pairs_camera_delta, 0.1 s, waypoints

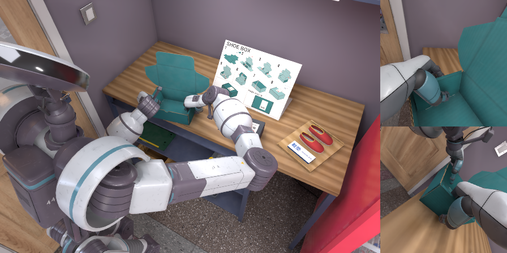R 18 -83 1461, 3 34 94, -94 -30 14, 4, tips 21 44 152, 29 68 152, 6 70 153. L -196 -145 1504, 40 5 92, 84 38 -39, 23, tips 22 -35 152, 29 -79 153, 6 -78 152. Base. Camera 1953, -6 -64 -77

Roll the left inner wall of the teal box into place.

R: position x=+2 y=+8 z=+10 rotation rx=-0.6 ry=+0.4 rz=-0.2 grip=-4 thumb thumb_x=+3 thumb_y=+23 thumb_z=-9 index index_x=+1 index_y=-11 index_z=-4 middle middle_x=+1 middle_y=-5 middle_z=-2 | L: position x=-1 y=-2 z=+1 rotation rx=-0.8 ry=-0.5 rz=+0.5 grip=-17 thumb thumb_x=+2 thumb_y=-21 thumb_z=-5 index index_x=+0 index_y=+10 index_z=-2 middle middle_x=+0 middle_y=+7 middle_z=+0 | base forward=+0 left=+0 turn_left=+0.0
